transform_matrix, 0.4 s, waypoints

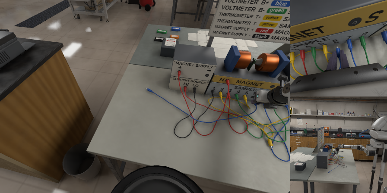R 797 -430 46, 50 -1 -87, -1 -100 1, 12. Base. Head 12 49. Camera 247 16 594, 65 14 -75, 21 -98 0
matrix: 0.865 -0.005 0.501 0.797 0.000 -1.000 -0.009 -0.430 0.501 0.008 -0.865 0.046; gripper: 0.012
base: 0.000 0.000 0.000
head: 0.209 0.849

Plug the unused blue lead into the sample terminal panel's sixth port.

matrix: 0.864 -0.005 0.503 0.814 0.000 -1.000 -0.010 -0.430 0.503 0.009 -0.864 0.046; gripper: 0.000
head: 0.211 0.847
